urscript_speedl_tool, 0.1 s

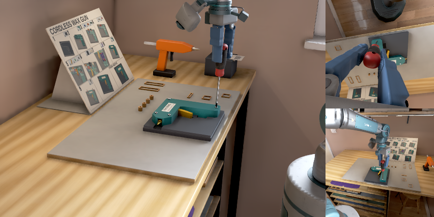R 185 412 1581, 3 100 -3, -67 0 -74, 31. Base. Camera 628, 2 35 94, 100 -5 0

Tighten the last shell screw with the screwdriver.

speedl(in_tool([0.009, 0.003, -0.002, 0.01, 0.02, 0.04]), a=5)
rq_move(255)
set_base([0.000, 0.000, 0.00])
